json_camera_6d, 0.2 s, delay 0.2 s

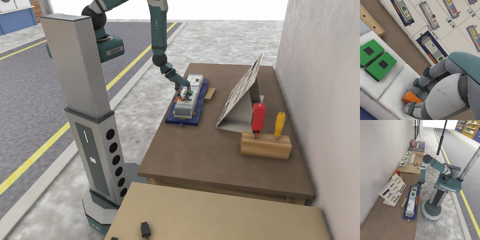R 15 -122 1298, 1 85 52, 98 10 -17, 10, tips 16 34 124, 24 59 126, 6 59 125. Base. Camera 688, -3 -84 -54
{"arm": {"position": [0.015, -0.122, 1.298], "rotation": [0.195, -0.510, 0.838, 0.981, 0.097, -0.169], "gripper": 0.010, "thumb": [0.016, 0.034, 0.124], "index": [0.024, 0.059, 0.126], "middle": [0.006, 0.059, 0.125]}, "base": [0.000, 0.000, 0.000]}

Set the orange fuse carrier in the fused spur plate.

{"arm": {"position": [0.013, -0.121, 1.298], "rotation": [0.195, -0.511, 0.837, 0.981, 0.099, -0.168], "gripper": 0.010, "thumb": [0.016, 0.033, 0.124], "index": [0.024, 0.060, 0.126], "middle": [0.006, 0.060, 0.125]}, "base": [0.000, 0.000, 0.000]}
